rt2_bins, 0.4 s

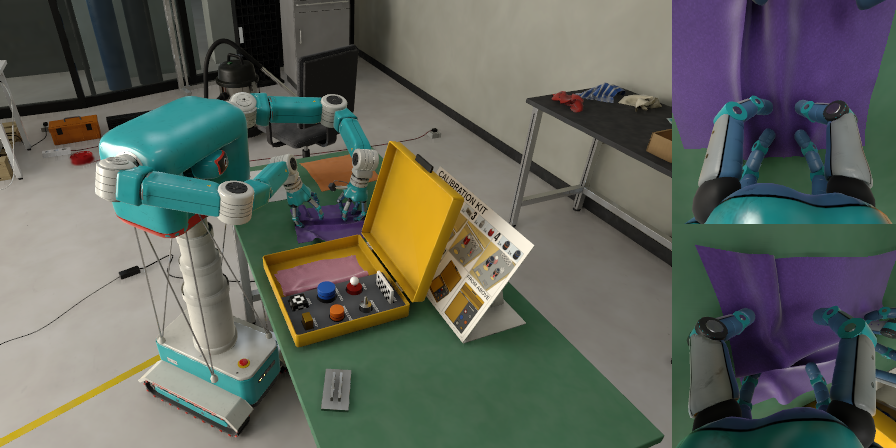R 350 189 27, 24 26 -93, 97 -13 22, 83, tips 0 -48 123, 48 0 123, 0 48 124, -47 0 123. L 464 266 16, -20 -12 -97, -98 5 19, 36, tips 0 25 123, 25 0 123, 0 -24 122, -27 0 122. Base. Camera 1100 -1032 952, -39 73 -56, 89 46 -1

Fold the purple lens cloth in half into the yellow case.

0 127 125 127 126 129 126 105 128 130 128 126 128 128 128 127 128 128 128 128 127 126 130 130 129 128 130 128 131 128 131 128 128 128 122 127 124 128 127 128 128 128
